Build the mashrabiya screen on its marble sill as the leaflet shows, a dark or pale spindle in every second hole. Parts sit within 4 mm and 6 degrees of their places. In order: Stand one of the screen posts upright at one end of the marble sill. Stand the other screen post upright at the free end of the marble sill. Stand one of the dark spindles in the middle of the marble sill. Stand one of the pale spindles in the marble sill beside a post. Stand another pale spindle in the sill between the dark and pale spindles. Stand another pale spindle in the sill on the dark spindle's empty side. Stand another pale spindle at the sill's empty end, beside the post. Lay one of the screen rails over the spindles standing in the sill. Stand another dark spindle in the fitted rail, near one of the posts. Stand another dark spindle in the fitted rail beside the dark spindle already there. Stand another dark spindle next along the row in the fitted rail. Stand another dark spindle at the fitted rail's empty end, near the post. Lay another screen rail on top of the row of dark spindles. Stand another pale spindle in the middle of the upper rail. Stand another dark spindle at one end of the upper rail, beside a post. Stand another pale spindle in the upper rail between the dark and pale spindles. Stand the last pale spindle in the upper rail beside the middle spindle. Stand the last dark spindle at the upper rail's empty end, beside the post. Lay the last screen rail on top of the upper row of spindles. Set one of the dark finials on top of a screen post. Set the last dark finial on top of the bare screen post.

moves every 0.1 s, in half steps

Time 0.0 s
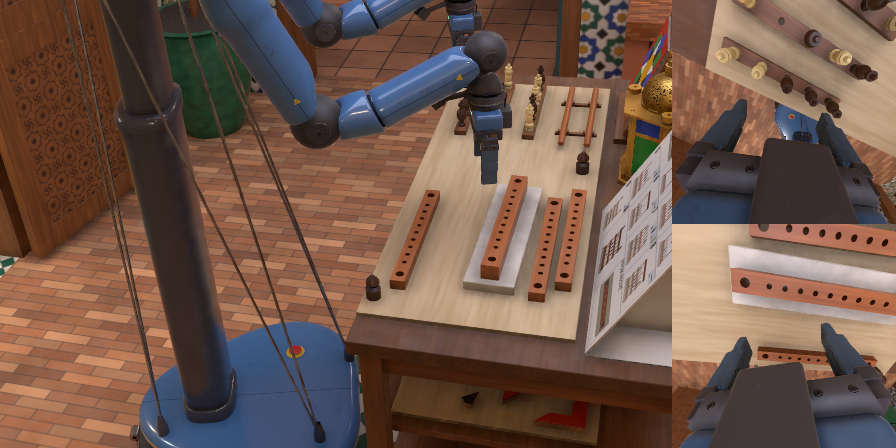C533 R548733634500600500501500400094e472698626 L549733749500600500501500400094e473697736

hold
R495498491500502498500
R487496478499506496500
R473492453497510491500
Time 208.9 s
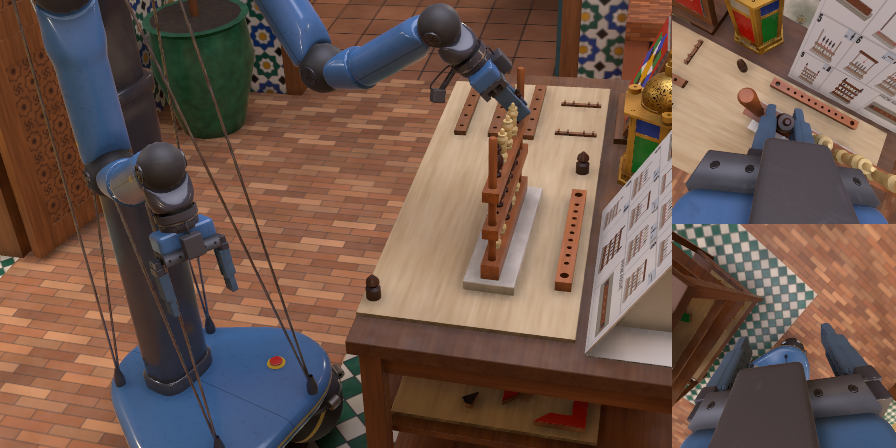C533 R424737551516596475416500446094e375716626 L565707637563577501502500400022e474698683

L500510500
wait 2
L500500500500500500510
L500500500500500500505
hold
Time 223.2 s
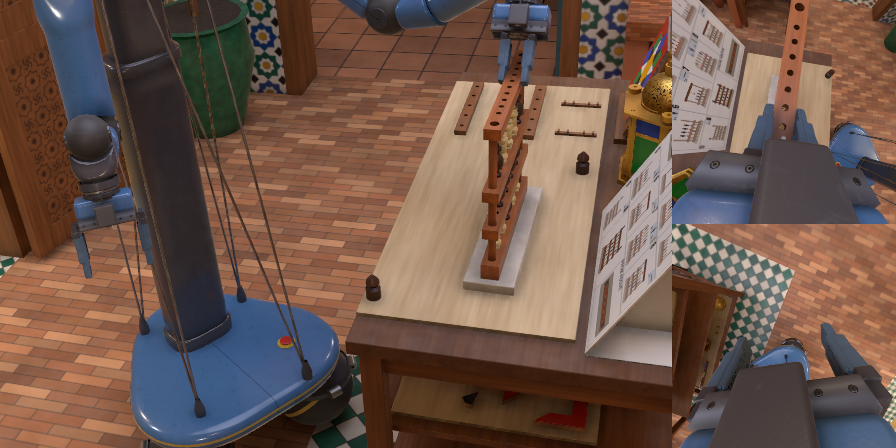C533 R384737578508596472404500473094e360716664 L558685622478574437405500532028e508675696

L496514501
L500516502
L502518500
L500518500
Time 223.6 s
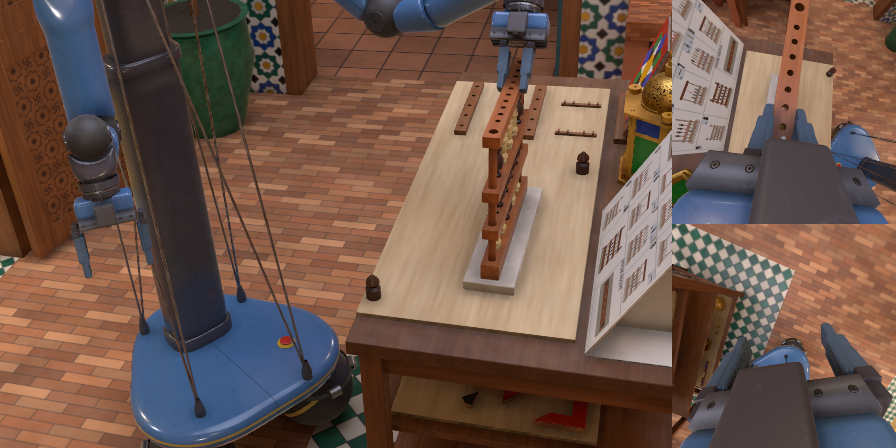C533 R384737578508596472404500473094e360716664 L558689622478574437405500532028e507677696

L498512500
hold
hold
hold
hold
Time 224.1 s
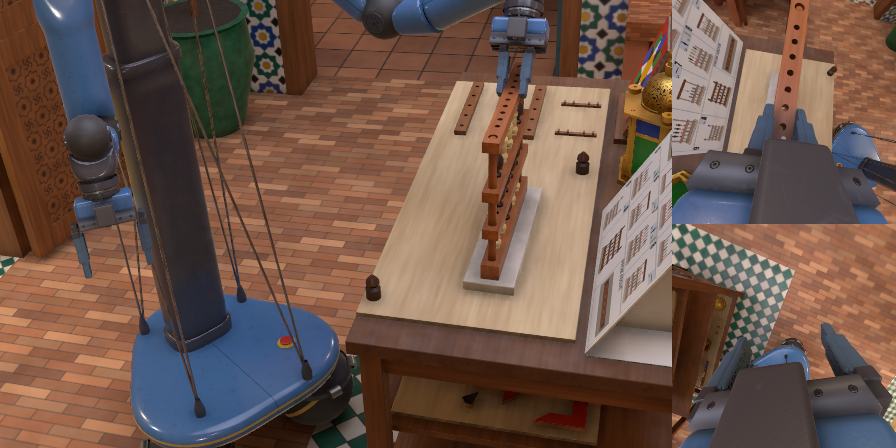C533 R384737578508596472404500473094e360716664 L557690622478574437405500532028e507678696

L500506502
L500512502
L500516500
L500514500
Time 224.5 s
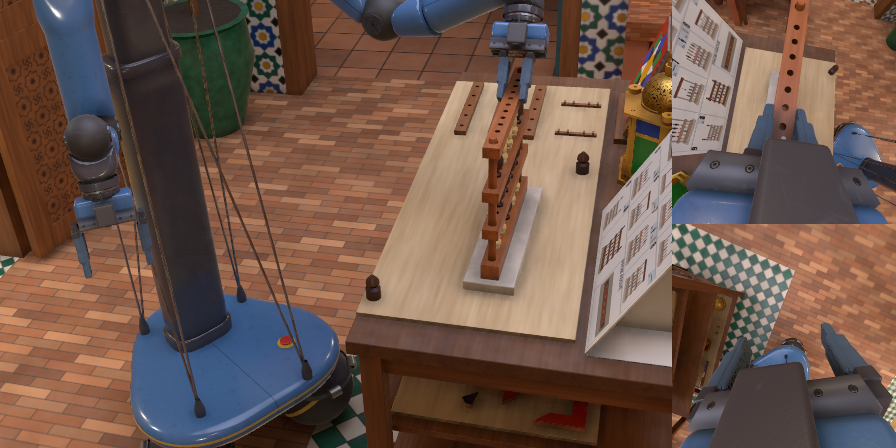C533 R384737578508596472404500473094e360716664 L557693622478574437405500532028e506679697

L500514500
L500512500
hold
hold
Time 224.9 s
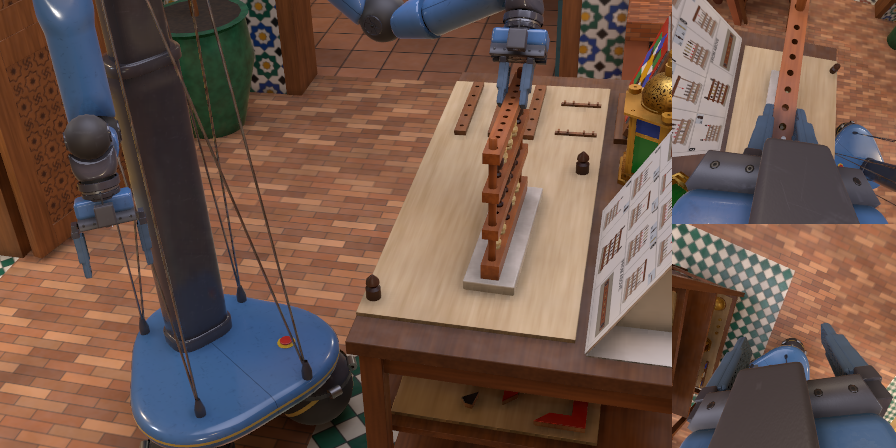C533 R384737578508596472404500473094e360716664 L558695622478574437405500532028e506680697

hold
L500500502500500502512
hold
hold
hold
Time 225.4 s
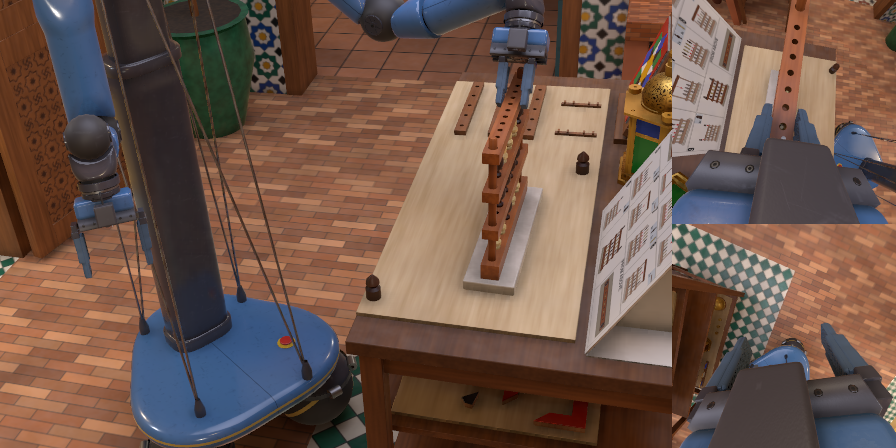C533 R384737578508596472404500473094e360716664 L558695622478574437405499532039e506679697

hold
hold
L500490500
L500474500
L496452499500498498500
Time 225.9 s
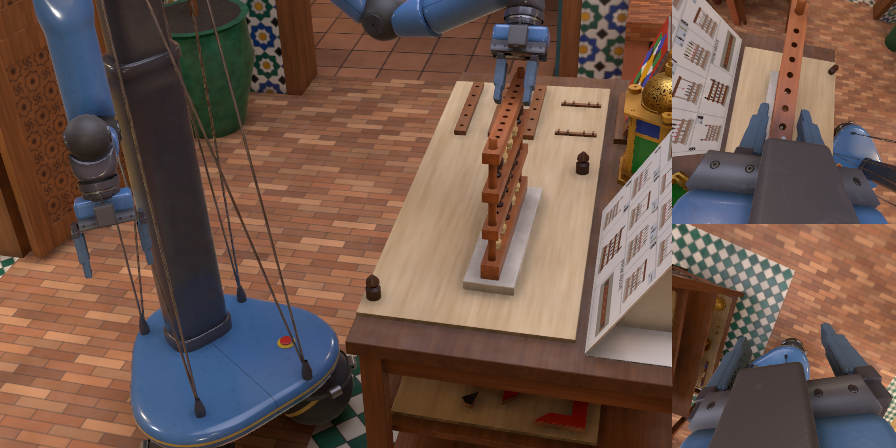C533 R384737578508596472404500473094e360716664 L558693622478574437405499532040e506679697

L492430497
L481436489500494500508
L465468480502488502500
L446506471502480500500
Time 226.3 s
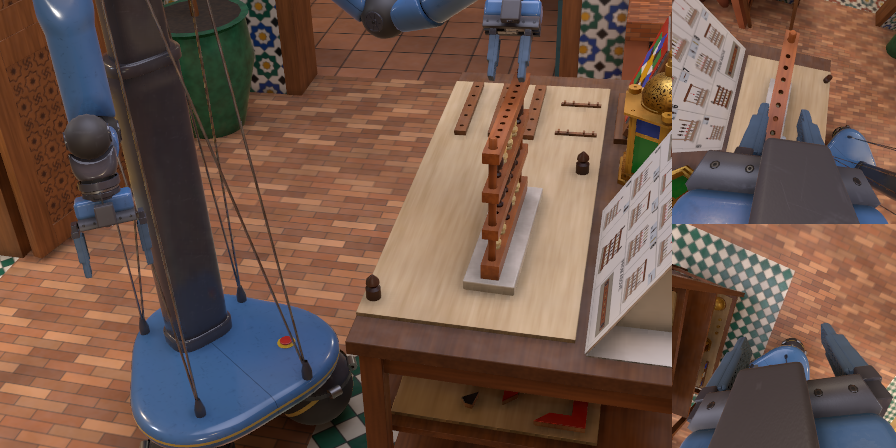C533 R384737578508596472404500473094e360716664 L553681620482575436404499527040e506677694

L433536463504474501500
L424552458504472501500
L422558457504472501500
L423560460504472501500
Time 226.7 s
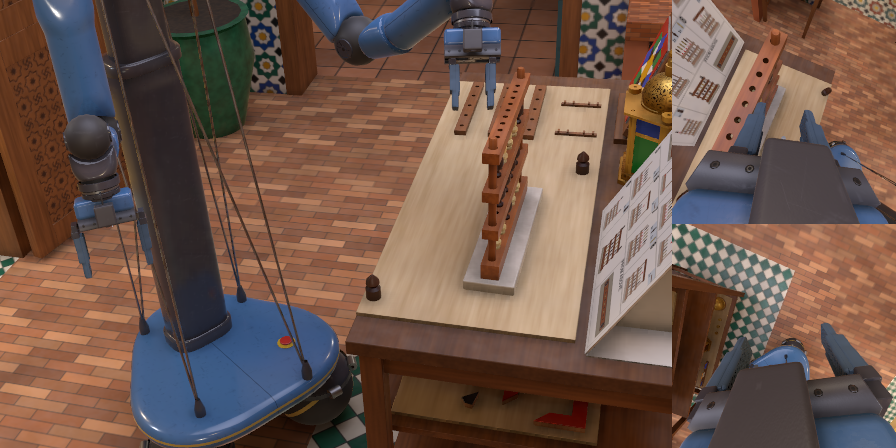C533 R384737578508596472404500473094e360716664 L538692611495577436400499506048e490691693

L425560462504474501500
L425562462504474501500
L427564462502472500500
L427566462502472500500
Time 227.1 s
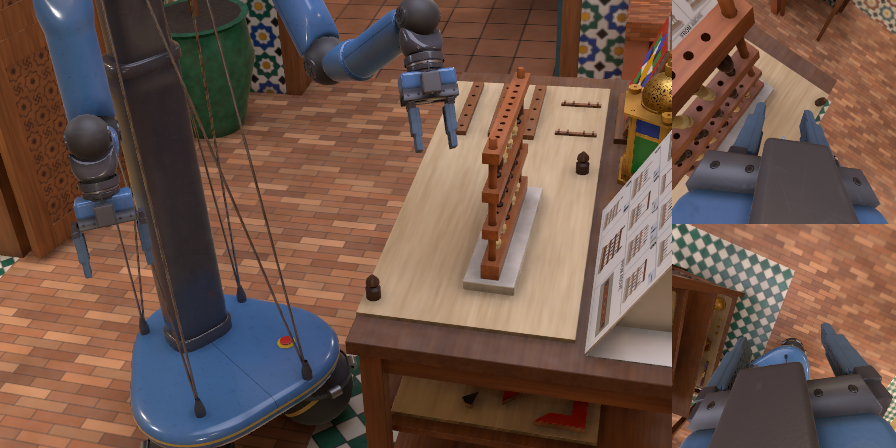C533 R384737578508596472404500473094e360716664 L521706602508578438401499485048e474700693

L427566462504474501500
L427568462504474501500
L429568464504474501500
L431570465504474501500
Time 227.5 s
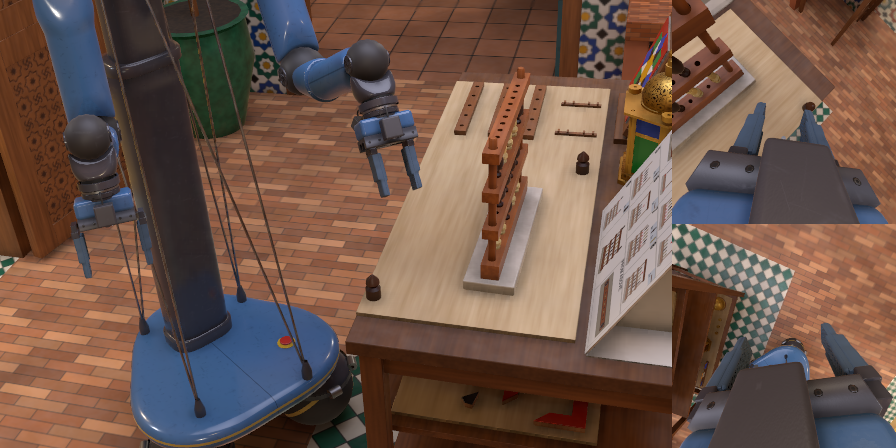C533 R384737578508596472404500473094e360716664 L505721594520580444406499465048e462704694

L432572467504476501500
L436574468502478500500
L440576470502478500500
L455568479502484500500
